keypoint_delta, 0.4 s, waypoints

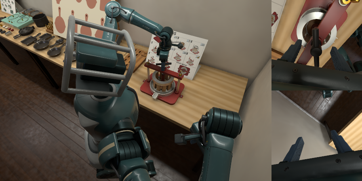R 169 540 170, 0 100 1, -29 -1 96, 69. L 123 660 748, 0 100 1, -26 1 -97, 72. Base. Camera 896, -6 77 64, 100 8 0

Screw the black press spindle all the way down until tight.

R500500500 L500500500515500556485500444 B500500500
